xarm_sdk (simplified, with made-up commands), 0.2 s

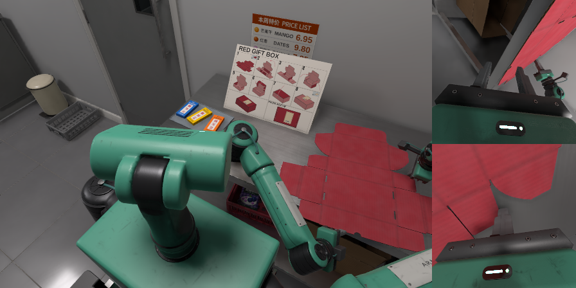R 792 -446 15, 35 6 -94, 94 0 35, 0. L 402 -296 16, 73 -36 -58, 68 25 69, 50. Base. Camera -64 -190 828, 56 40 -73, 54 -84 -5
right.set_servo_cartesian([792.3, -446.0, 14.9, 159.6, -3.0, 91.3])
right.set_gripper_position(0)
left.set_servo_cartesian([402.1, -295.6, 16.3, 130.1, 25.3, 83.7])
left.set_gripper_position(384)
base.move(0.0, 0.0, 0.0)

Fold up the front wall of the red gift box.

right.set_servo_cartesian([771.1, -446.6, 11.4, 160.3, -3.0, 91.4])
right.set_gripper_position(2)
left.set_servo_cartesian([402.2, -295.9, 16.1, 130.1, 25.3, 83.7])
base.move(0.1, 0.0, 0.0)
